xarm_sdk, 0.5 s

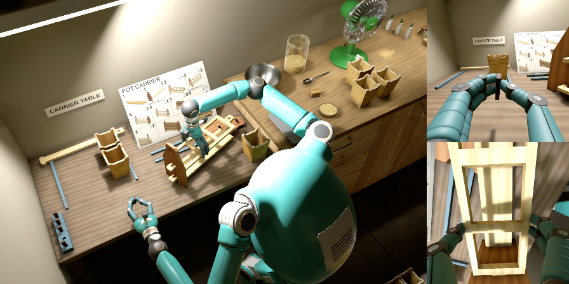R 487 68 125, 1 -3 -100, -99 -11 0, 106, tips 0 -64 145, 12 59 147, -12 59 147. L 458 407 90, 96 -26 5, -26 -96 -9, 1, tips 0 10 144, 12 -8 146, -12 -8 147. Base. Camera -416 754 1443, 49 -44 -75, -68 -73 -2
right.set_servo_cartesian([486.7, 67.9, 124.5, -179.8, -1.8, -83.9])
right.set_gripper_position(711)
right.move_thumb(0.0, -63.5, 145.4)
right.move_index(11.5, 59.3, 146.8)
right.move_middle(-11.5, 59.0, 146.7)
left.set_servo_cartesian([458.5, 407.4, 90.3, -62.4, -83.9, -132.8])
left.set_gripper_position(9)
left.move_thumb(0.0, 10.3, 144.5)
left.move_index(11.5, -8.1, 145.9)
left.move_middle(-11.5, -8.4, 146.8)
base.move(0.0, 0.0, 0.0)

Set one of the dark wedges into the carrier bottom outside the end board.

right.set_servo_cartesian([486.6, 68.1, 125.2, -179.8, -1.9, -83.9])
right.set_gripper_position(610)
right.move_thumb(0.0, -27.3, 144.8)
right.move_index(11.5, 28.4, 146.8)
right.move_middle(-11.5, 28.2, 146.7)
left.set_servo_cartesian([454.3, 340.1, 97.4, -129.9, -86.3, -97.0])
left.set_gripper_position(0)
left.move_thumb(0.0, -17.4, 126.6)
left.move_index(11.5, 13.4, 133.7)
left.move_middle(-11.5, 16.9, 133.1)
base.move(0.1, 0.2, 0.0)
